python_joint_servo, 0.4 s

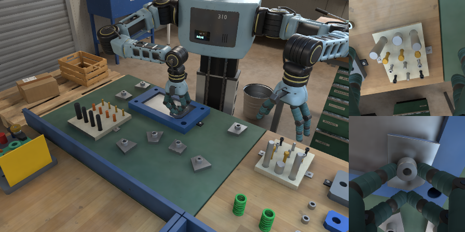R joints 73 34 -87 119 74 -90 -3, 362 -63 941, 0 1 -100, 4 100 1, 17, tips 19 -17 131, 19 17 131, -19 5 127, -19 -6 127. L joints 97 55 -86 85 -87 99 -90, 525 319 1086, 0 0 -100, -50 -86 0, 112, tips 19 66 131, 19 -66 131, -19 -66 131, -19 66 131. Torso joints 746. Base. Camera 1252 258 1570, -77 -28 -57, -35 94 1
right.servo_j([1.278, 0.597, -1.523, 2.081, 1.300, -1.571, -0.053])
right.gripper.move(0.017)
right.move_thumb(0.019, -0.017, 0.131)
right.move_index(0.019, 0.017, 0.131)
right.move_middle(-0.019, 0.005, 0.127)
right.move_ring(-0.019, -0.006, 0.127)
left.servo_j([1.684, 0.964, -1.502, 1.486, -1.520, 1.734, -1.569])
left.gripper.move(0.112)
left.move_thumb(0.019, 0.066, 0.131)
left.move_index(0.019, -0.066, 0.131)
left.move_middle(-0.019, -0.066, 0.131)
left.move_ring(-0.019, 0.066, 0.131)
torso.move(0.746)
base.move(0.000, 0.000, 0.000)

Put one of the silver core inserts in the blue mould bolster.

right.servo_j([1.262, 0.588, -1.538, 2.059, 1.278, -1.553, -0.064])
right.gripper.move(0.003)
right.move_thumb(0.019, -0.001, 0.125)
right.move_index(0.019, -0.007, 0.120)
right.move_middle(-0.019, -0.006, 0.121)
right.move_ring(-0.019, 0.006, 0.122)
left.servo_j([1.684, 0.965, -1.502, 1.488, -1.520, 1.734, -1.569])
